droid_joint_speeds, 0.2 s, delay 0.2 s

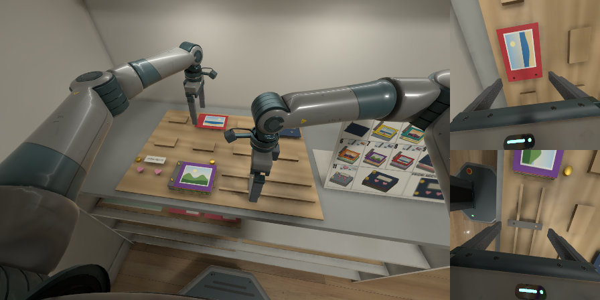R joints 96 22 -96 125 -88 84 12, 446 -38 63, 1 0 -100, 100 0 1, 128. L joints 89 24 -85 56 87 -92 -58, 781 237 63, 0 0 -100, -100 0 0, 128. Torso joints 605. Base. Head 9 47. Camera 135 13 529, 67 10 -73, 15 -99 0

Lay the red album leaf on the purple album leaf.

[0.00, 0.00, 0.00, 0.00, 0.00, 0.00, 0.00, 0.00, -0.08, -0.02, -0.01, -0.03, -0.04, 0.08, -0.01, 0.00, 0.000, 0.000, 0.000, 0.00, 0.00, 0.00]
